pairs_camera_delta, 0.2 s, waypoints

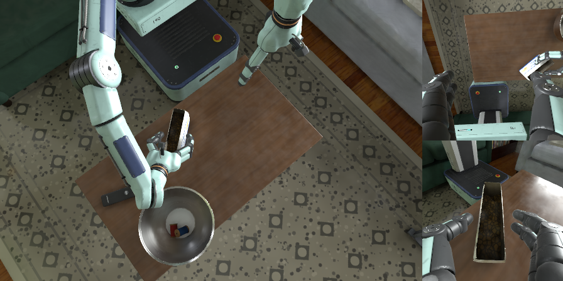R -136 -8 1029, 16 -58 80, 98 18 -6, 81, tips 0 -53 177, 15 51 178, -15 51 178. L 158 -220 768, 0 25 97, -77 61 -16, 152, tips 0 92 177, 15 -91 178, -15 -91 178. Camera 1114, 0 -25 -97

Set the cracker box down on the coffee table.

R: position x=+0 y=-10 z=-38 rotation rx=+0.1 ry=+0.0 rz=+0.0 grip=+2 thumb thumb_x=+0 thumb_y=-1 thumb_z=+0 index index_x=+0 index_y=+1 index_z=+0 middle middle_x=+0 middle_y=+1 middle_z=+0 | L: position x=+0 y=+0 z=+0
